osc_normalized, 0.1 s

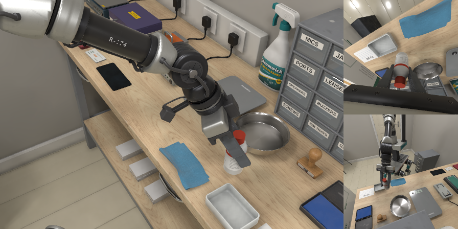R 689 351 112, 50 10 -86, -19 98 0, 45. Camera 641 -188 691, -16 73 -67, 98 21 0

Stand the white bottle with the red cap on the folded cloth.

[-0.124, 0.039, -0.023, 0.000, 0.000, 0.000, 0.35]
